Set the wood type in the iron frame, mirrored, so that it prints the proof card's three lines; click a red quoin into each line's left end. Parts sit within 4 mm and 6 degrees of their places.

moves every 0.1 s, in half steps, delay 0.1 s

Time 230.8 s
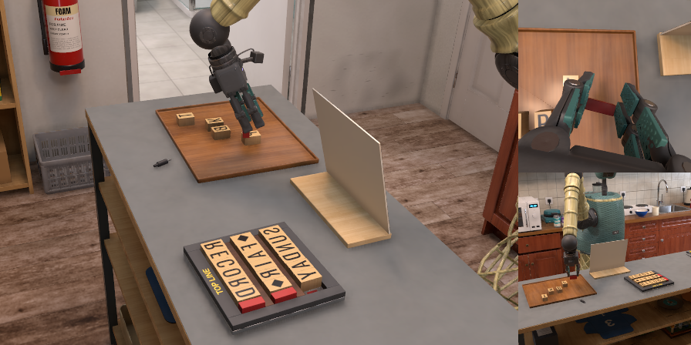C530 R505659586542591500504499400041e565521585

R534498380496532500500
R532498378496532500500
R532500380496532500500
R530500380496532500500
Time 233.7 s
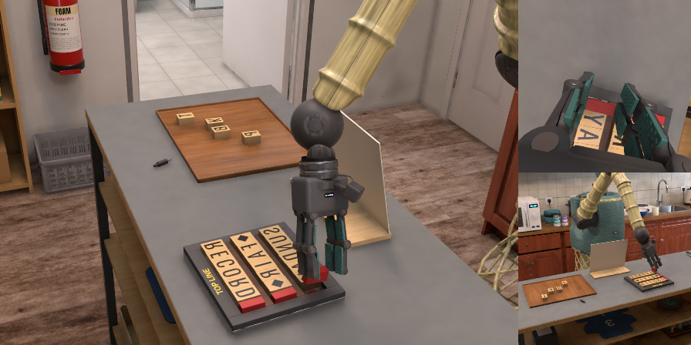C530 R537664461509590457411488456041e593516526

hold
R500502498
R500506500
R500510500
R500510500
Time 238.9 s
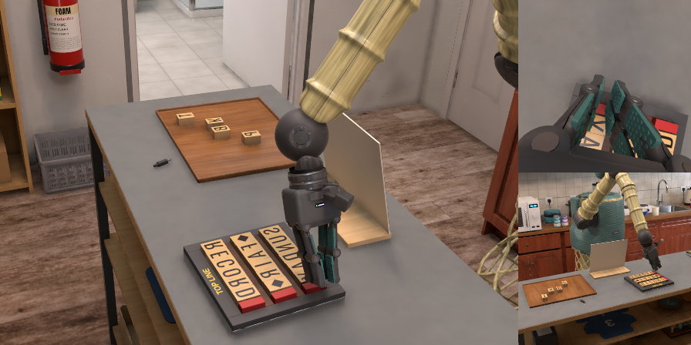C530 R537664459519591462411500455014e594520519

R528412495500498500540
R524438496500498500540
R518466498500500498540e519482514
R508488497500500498540e501492512
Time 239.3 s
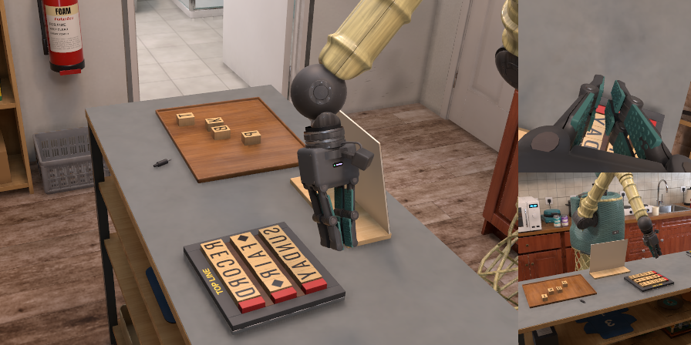C530 R542646459519591462412499453014e607511522

R500498500500500500540e497498506
R500500500500500500540
R502498498500500500540
R500500498500500500530
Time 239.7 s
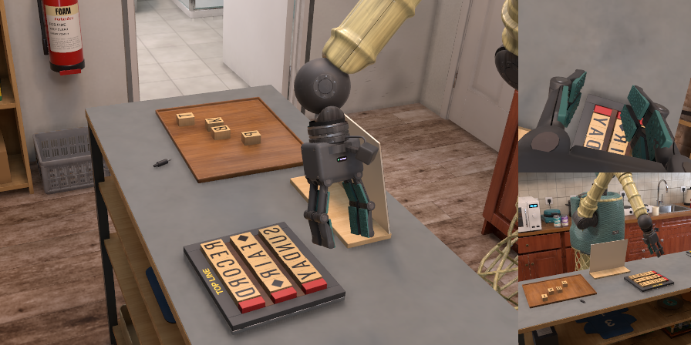C530 R543645459519591462411500454070e607510524

hold
hold
hold
hold
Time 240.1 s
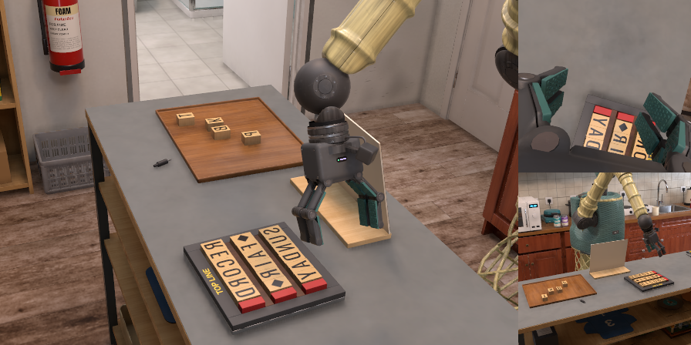C530 R543645458520591462411500454100e607510524

hold
hold
hold
hold
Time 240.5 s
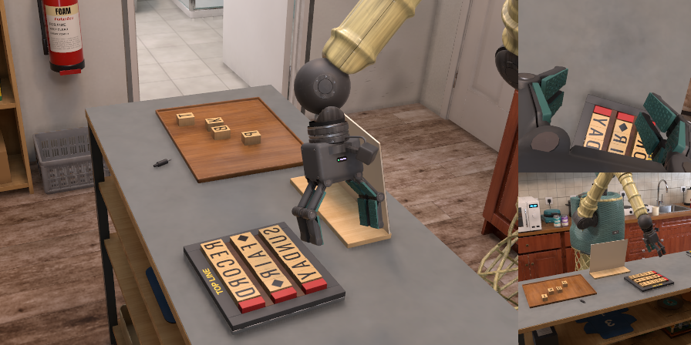C530 R543645458520591462411500454100e607510524

hold
hold
hold
hold
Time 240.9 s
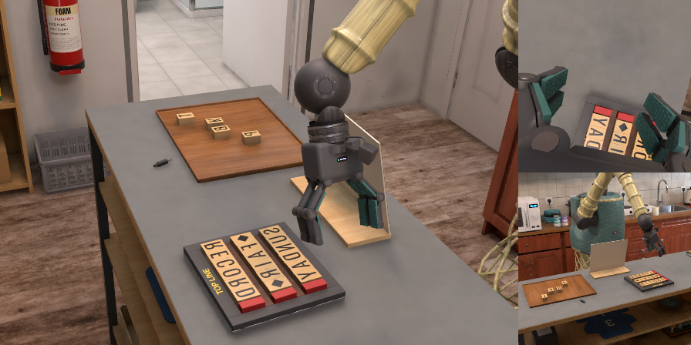C530 R543645458520591462411500454100e607510524

done
